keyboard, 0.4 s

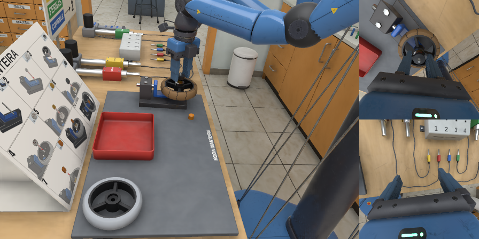R 43 369 1090, -42 89 18, -19 -28 94, 94. L 43 414 821, 0 100 1, 78 0 62, 38. Camera 532, 6 59 81, 100 -10 0

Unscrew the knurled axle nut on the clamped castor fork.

L> e38
